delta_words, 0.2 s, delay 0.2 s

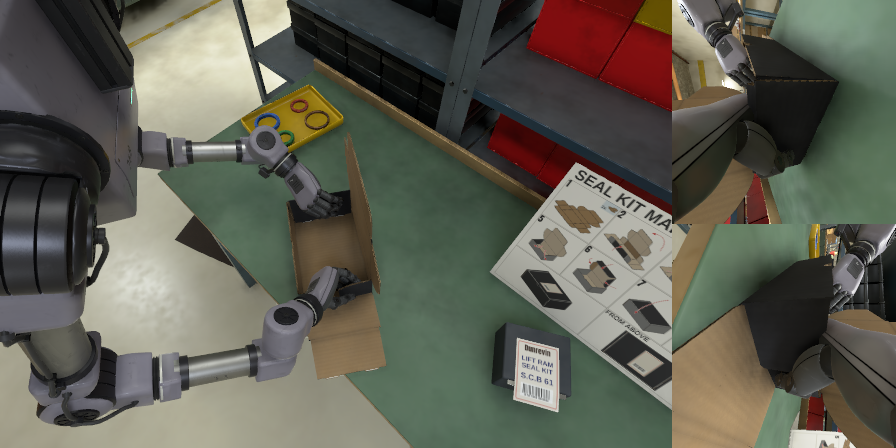R -21 817 318, 72 68 12, -17 1 99, 0, tips 13 38 124, 21 51 124, 5 52 124, -11 52 121, -29 51 110. L -64 803 553, 72 68 14, -17 -3 99, 16, tips 15 -37 122, 22 -69 125, 5 -66 124, -12 -63 121, -32 -66 110. Base. Camera 841, -5 85 52, 100 6 0

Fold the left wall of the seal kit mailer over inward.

R down 6 tipright 1t504514496i499495498m500496498r500499500l500497499 L right 1 down 3 away 1 tipaway 7 tipleft 1 close 16t502485494i499516496m500506498r500502500l500504500 B500500500
